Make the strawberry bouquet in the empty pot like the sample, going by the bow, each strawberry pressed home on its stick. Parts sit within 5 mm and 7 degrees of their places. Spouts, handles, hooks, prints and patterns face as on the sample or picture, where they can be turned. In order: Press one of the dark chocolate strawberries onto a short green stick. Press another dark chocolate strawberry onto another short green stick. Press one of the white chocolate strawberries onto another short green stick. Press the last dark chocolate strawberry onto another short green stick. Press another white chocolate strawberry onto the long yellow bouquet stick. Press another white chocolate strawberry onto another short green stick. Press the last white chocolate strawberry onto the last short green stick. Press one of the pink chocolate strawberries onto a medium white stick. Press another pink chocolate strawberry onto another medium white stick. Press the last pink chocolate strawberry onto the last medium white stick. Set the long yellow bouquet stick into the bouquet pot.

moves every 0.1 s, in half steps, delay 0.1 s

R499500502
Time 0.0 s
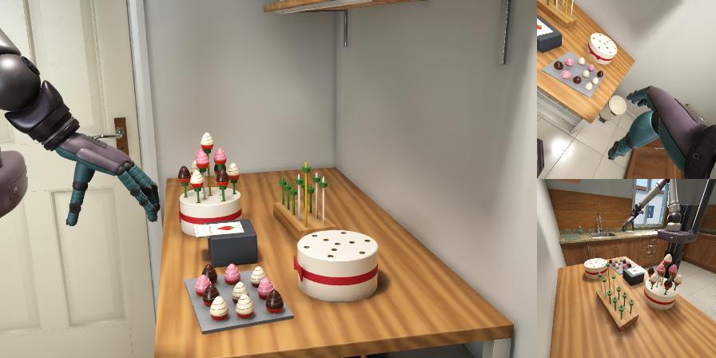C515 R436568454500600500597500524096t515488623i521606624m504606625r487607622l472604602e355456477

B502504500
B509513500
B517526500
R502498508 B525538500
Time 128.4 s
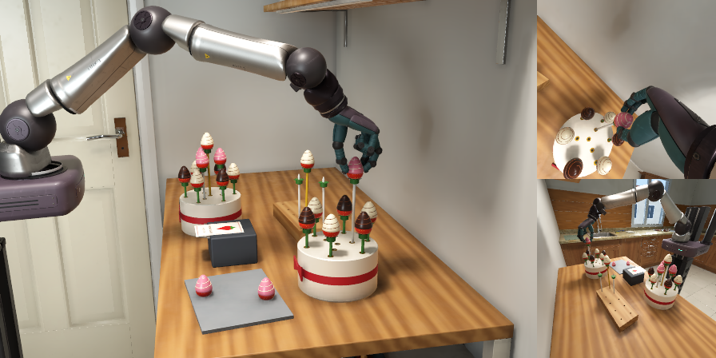C515 R541571531501600500593499536027t515526624i523568625m506568625r490543555l478542551e438500554

hold
hold
R496520502
R496540502t500515496
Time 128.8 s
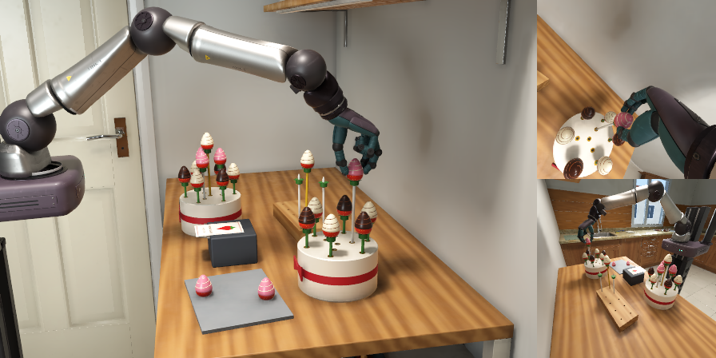C515 R541572531501600500593499536027t515526624i523568625m506568625r490543555l478542551e438501555

R495558504
R495560504
R495550504
R495540504t501511498i500495499m500494499
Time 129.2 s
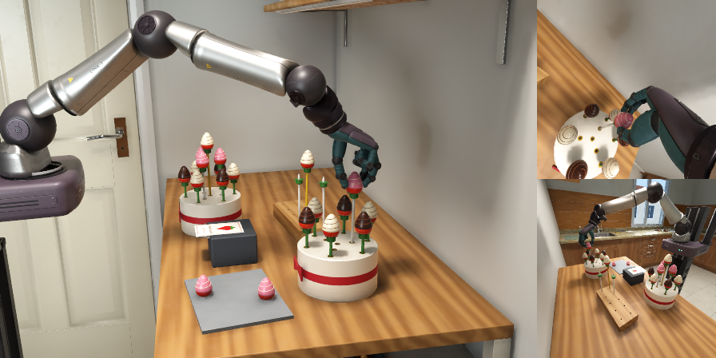C515 R540580532501600500593500536027t514526624i523568625m506568625r490543555l478542551e439502555

R496526502t500504500i500498500m500498500
R497516501t500499500i500501500m500501500
R497508501t500497500i499503500m500503500
Rt500495500i500505500m500505500
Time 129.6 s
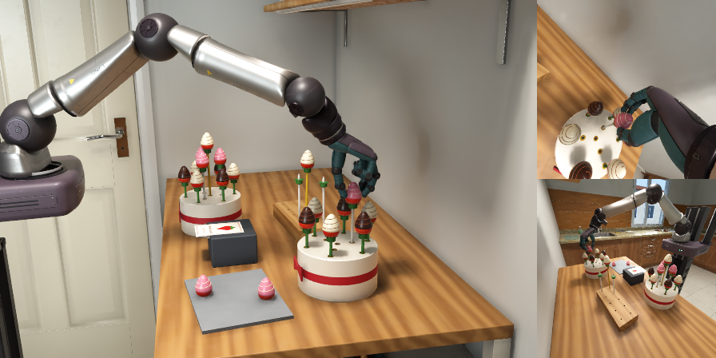C515 R540585532501600500593500536030t514524624i523569625m506570626r490543555l478542551e440504554

Rt501493500i500508501m500508500r500499504l500498504
Ri501505500m500506499l500499503
Rr500498507l501498506
Ri500501500r500499503l500500503
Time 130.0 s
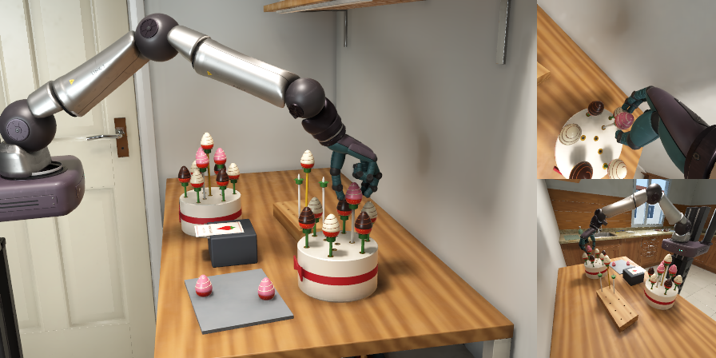C515 R540585532501600500593499536043t514518624i523576625m506577625r490542559l478541553e440504554

Rr500500502l500500503
R496484499500498500500r500500502l500500502
R494458498500496500500
R479430491500492500500r500500502
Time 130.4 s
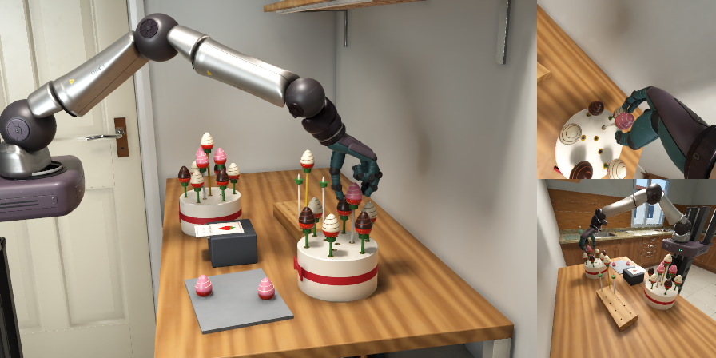C515 R540584532501600500593500537045t515517624i523577625m506578625r490541563l478540558e440504554

R454408482500486500500r500500502l501500501e469450496
R423418468500484500500
R394450457500482500500l501499501
R377494451502482501500
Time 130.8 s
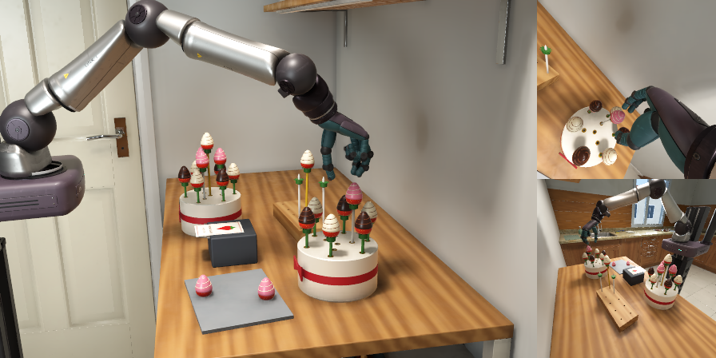C515 R533572529501600500590499543045t515517624i523577625m506578625r490541565l479540559e435497554

R369530448502480501500r500500501
R373558450501480503500e463464469
R378576453499480502500e477478466
R389594458499480502500e491496463
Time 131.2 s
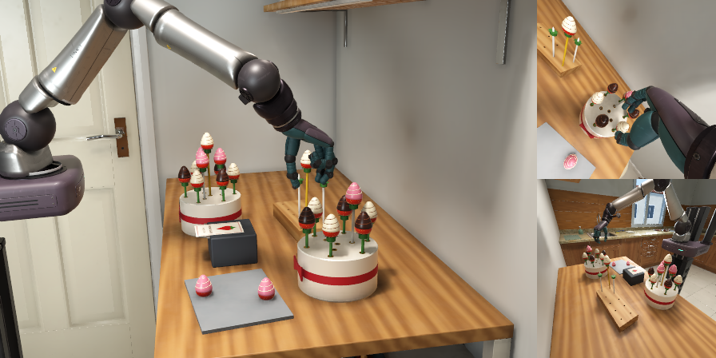C515 R514576521501600500586500552045t515517624i523577625m506578625r490540566l479539560e427487549

R403608463500480500500e505510456
R417622467502480501500e522528452
R434632473502482501500
R448634480500482500500
